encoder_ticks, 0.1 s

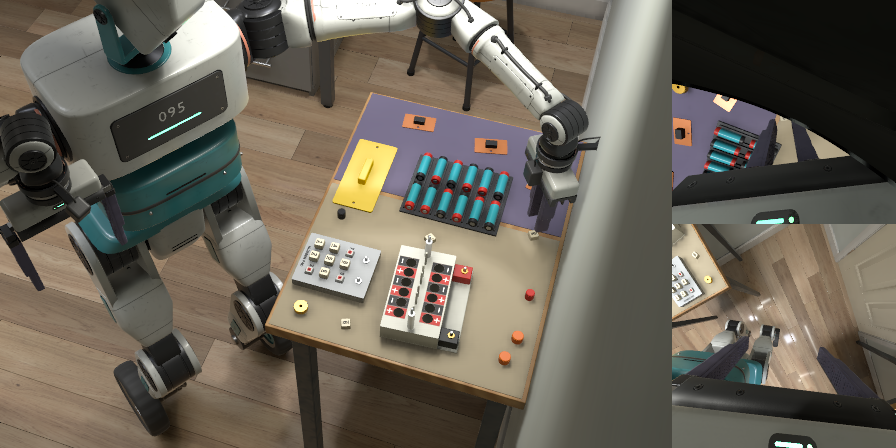R joints 128 63 -84 131 -49 107 -105, 259 -240 293, 0 0 -100, 0 -100 0, 128. L joints 103 58 -120 60 105 -77 65, 519 522 60, 0 0 -100, 91 -40 0, 27. Torso joints 349. Base. Camera 1114 -363 1384, -49 35 -80, 59 80 -2
3504,2768,1097,3539,1489,3268,856,128,3217,2710,683,2736,3248,1174,2786,27,349,0,0,2048

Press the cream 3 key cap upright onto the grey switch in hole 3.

3503,2768,1097,3538,1489,3268,856,128,3184,2704,688,2728,3249,1200,2784,27,349,0,0,2048
